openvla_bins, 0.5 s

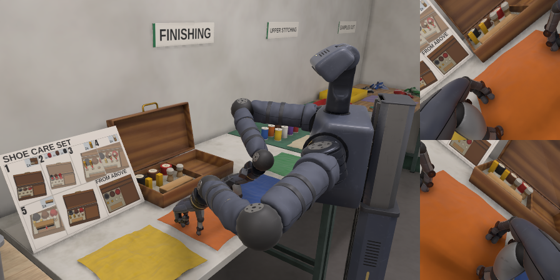R 66 234 1359, -10 96 27, -83 -23 51, 50, tips 15 15 125, 23 79 126, 7 79 126, -10 40 66, -21 39 59. L -59 281 1213, 1 92 40, 70 28 -66, 50, tips 15 -14 125, 24 -80 126, 6 -79 125, -10 -41 66, -21 -38 59. Base. Camera 680, 3 -94 -33

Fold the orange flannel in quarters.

128 128 128 128 128 128 98 128 132 128 128 121 128 127 121 128 128 128 128 128 128 128 128 128 128 128 128 128 97 128 124 128 128 136 128 128 135 129 128 128 128 128 128 128 128 128 128
